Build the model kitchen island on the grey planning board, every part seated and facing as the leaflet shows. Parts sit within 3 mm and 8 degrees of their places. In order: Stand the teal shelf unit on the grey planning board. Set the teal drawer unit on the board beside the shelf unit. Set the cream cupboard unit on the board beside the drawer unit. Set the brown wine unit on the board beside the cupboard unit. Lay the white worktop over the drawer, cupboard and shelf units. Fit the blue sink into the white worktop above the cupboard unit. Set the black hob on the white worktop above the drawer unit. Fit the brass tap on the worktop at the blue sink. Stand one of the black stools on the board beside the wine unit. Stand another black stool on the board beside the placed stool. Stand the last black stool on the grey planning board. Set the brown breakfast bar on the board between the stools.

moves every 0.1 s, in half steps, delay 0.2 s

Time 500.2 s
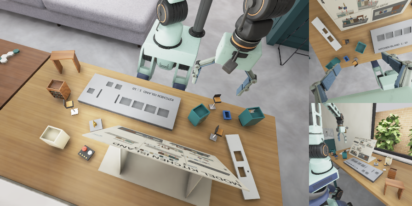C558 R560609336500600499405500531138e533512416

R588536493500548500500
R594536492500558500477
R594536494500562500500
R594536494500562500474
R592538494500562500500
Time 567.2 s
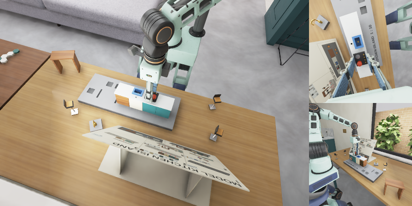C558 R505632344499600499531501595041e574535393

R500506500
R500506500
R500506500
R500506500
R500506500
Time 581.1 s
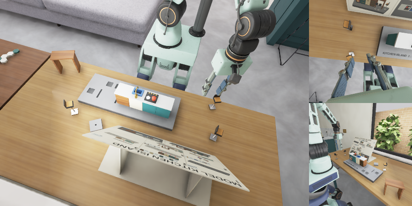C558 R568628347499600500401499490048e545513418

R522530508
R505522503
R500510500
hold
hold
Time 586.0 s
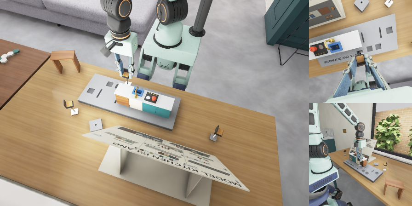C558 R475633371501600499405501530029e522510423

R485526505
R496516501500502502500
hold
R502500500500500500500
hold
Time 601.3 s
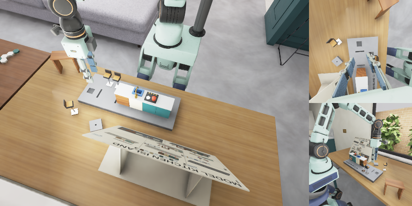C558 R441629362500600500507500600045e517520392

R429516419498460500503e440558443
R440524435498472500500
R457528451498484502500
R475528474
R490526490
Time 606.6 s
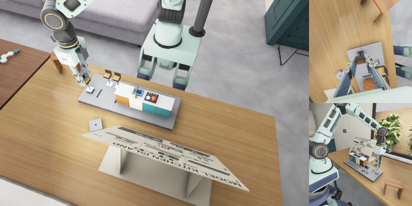C558 R433641367499600499530501595029e509527382

R500506500
R500506500
R500506500
R500508500
R500506500
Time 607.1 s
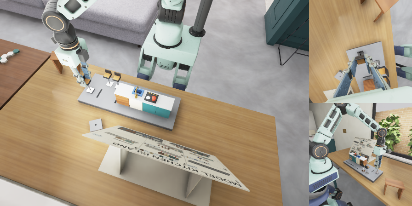C558 R433642367499600499530501595029e508528381

R500506500
hold
hold
R500504500502500500513
R500500500
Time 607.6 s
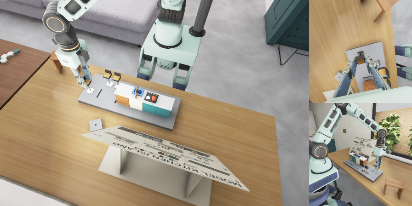C558 R433643367499600499530501595029e508528381

R500484500
R497462505500500500505
R481444519500494500500
R462436537500488500510e490484526
R445448558500478500500e470490523
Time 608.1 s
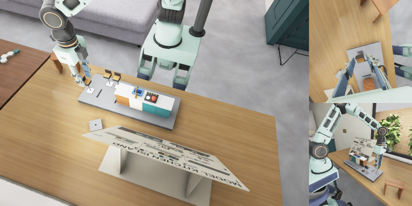C558 R432638368500600500529500596044e509527382

R431466573500470498514e451500523
R422482580500466498500
R421492583502466500512
R426500578502468502500
R433508570500472500504
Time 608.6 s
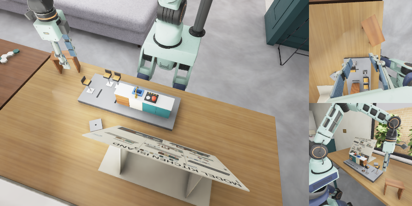C558 R415628386500600500505500600066e499526389

R447516558500480500500
R459522544500490502500
R478526524500496502500
R491524510
R498516500
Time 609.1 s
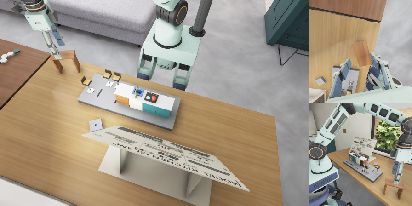C558 R400631401500600500486500599074e483531393

hold
R500500500
hold
hold
R499510504
R497522509
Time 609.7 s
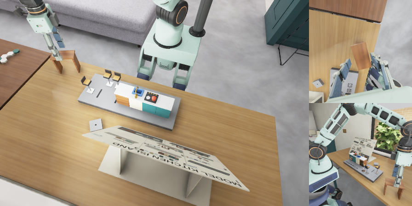C558 R399634402500600500486500599074e481532393

R497528509
R500524502
R502514500
hold
R500500500
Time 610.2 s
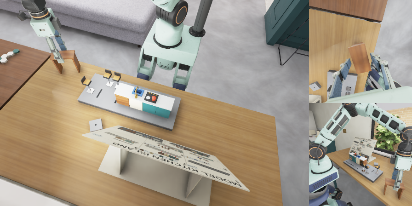C558 R399639403500600500486500599074e479534393

R500500500500500500478
hold
hold
hold
hold
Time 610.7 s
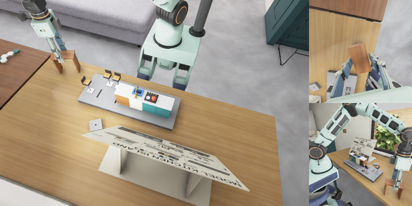C558 R399640403500600500486500599064e479534393

hold
R500500500500500500496
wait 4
R500484500
R502466498e514490500
R507446493e525482502
R518432485500502500500e538474506
R537422469500508500500e556464507
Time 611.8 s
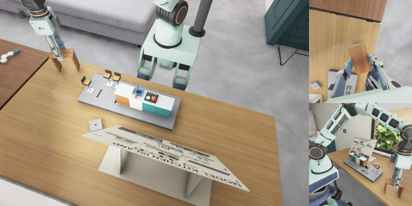C558 R399637403500600500486500599055e480533393

R559420453500514500500e572458506
R575432440500518500500
R582446435500522498500
R589458430502522498500
R593468427502522498500
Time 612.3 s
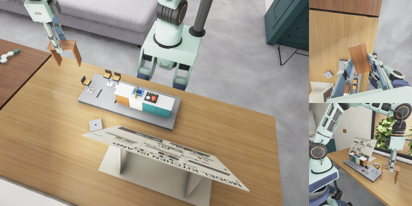C558 R409618395499600500493500600055e497523395

R593478427502522498500
R593488427500522498500
R593506425500522498500e551488516
R587526430500522498500e543496501
R571554443500518500500e532504484
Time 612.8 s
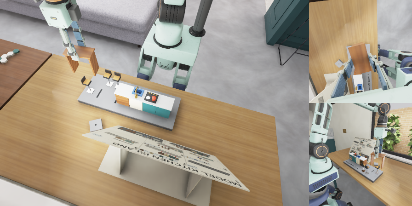C558 R437609374499600501516499599055e517515402

R554576458500512500500
R530578477
R514568489
R504550497498502500500
R500532500
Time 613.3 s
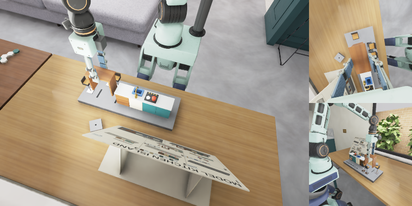C558 R454624360500600502530499596055e524517397

R500516500
hold
R500500500
hold
hold
R500502500500498498500
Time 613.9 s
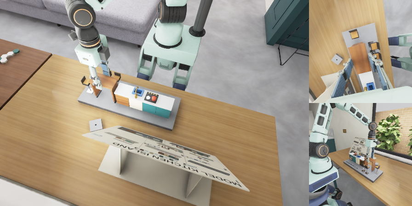C558 R455632360500600501530499595055e523519393

R502506500
R502508500
R502508500
R500506500
R498506500
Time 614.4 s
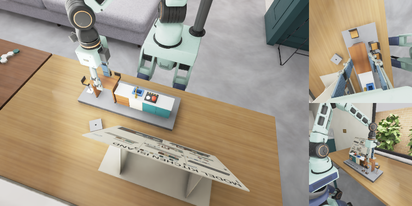C558 R455633360500600501529499596055e523519392

R498506500
R500506500
R502506500
R500506500
R500506500
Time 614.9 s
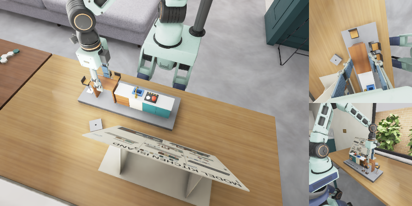C558 R455635360500600501530499596055e522519391

R500506500
hold
R500500500
hold
hold
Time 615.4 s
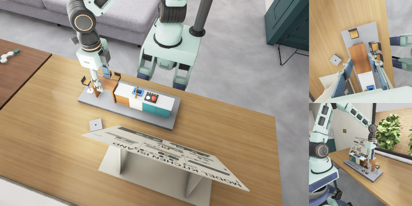C558 R455636360500600500530500596055e522520391

hold
hold
hold
R500500500500500500513
hold
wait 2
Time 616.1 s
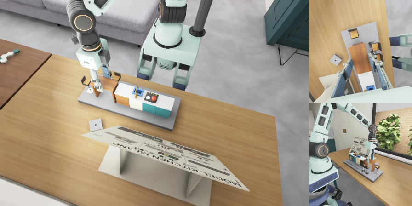C558 R455636360500600500530499596058e522520391

hold
R502490500
R502472500
R500446500
R498422498500500500514
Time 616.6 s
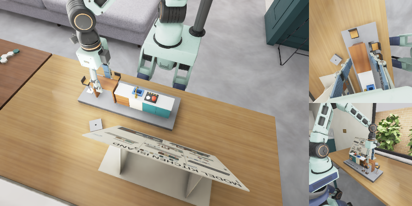C558 R455634360500600500530499596068e522519392

R500408498
R500404500502500500518
R500416500
R500430500
R500448500
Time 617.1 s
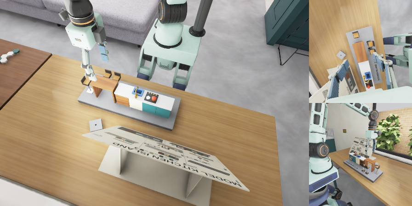C558 R455612360500600501530499595089e524514404

R500462500
R500480498
R500494500
hold
R500500500
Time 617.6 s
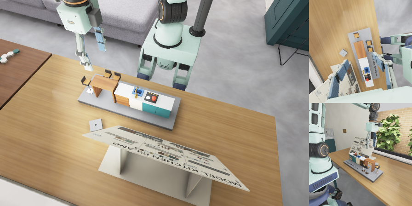C558 R455601360500600501530499595089e524512410

hold
hold
hold
hold
hold
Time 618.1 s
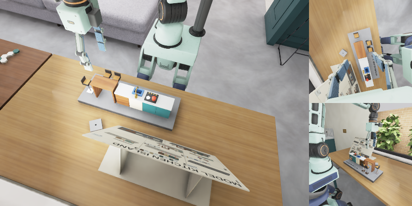C558 R455601360500600501530499595089e524512409

hold
hold
hold
hold
hold
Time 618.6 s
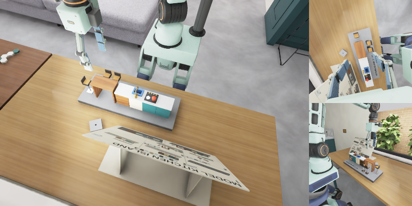C558 R455601360500600501530499595089e524512409

done
